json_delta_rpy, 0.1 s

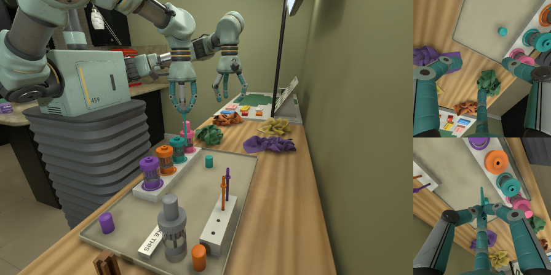R 439 12 271, 0 -1 -100, -41 91 -1, 2, tips 0 -7 146, 10 6 146, -8 4 146. L 542 184 284, 0 0 -100, -53 -85 0, 72, tips 0 44 146, 39 -22 146, -38 -22 146. Base. Camera 739 -537 431, -35 85 -39, 93 37 -2

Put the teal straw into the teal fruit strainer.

{"right": {"position": {"x": -7.6, "y": 10.0, "z": 2.0}, "grip": 0.00}}
